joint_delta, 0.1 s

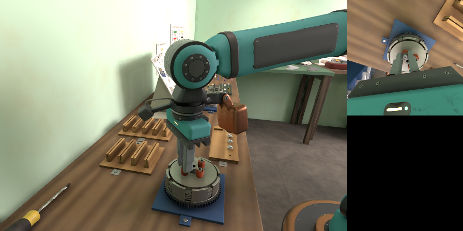R joints -33 9 90 0 80 167, 643 372 88, 0 0 -100, 71 -70 0, 17. Camera 532 744 371, 32 -86 -39, -93 -36 1

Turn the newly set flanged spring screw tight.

R500500500500500505483
